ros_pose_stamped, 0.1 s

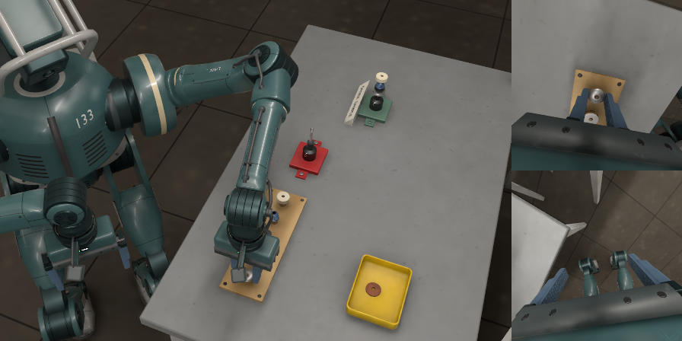R 417 -7 91, 0 0 -100, 0 -100 0, 110. L 492 265 30, -1 0 -100, -70 -72 0, 29. Base. Camera 1065 40 1046, -60 25 -76, 38 92 0
right_pose: {position: {x: 0.4167, y: -0.0069, z: 0.0906}, orientation: {x: 1.000, y: 0.000, z: 0.000, w: 0.000}}
right_gripper: {position: 0.1100}
left_pose: {position: {x: 0.4918, y: 0.2651, z: 0.0303}, orientation: {x: -0.926, y: 0.377, z: 0.005, w: 0.000}}
left_gripper: {position: 0.0289}
base: {forward: 0.0000, left: 0.0000, turn_left: 0.000}

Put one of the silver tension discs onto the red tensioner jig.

left_pose: {position: {x: 0.4917, y: 0.2651, z: 0.0403}, orientation: {x: -0.926, y: 0.377, z: 0.005, w: 0.001}}
left_gripper: {position: 0.0000}
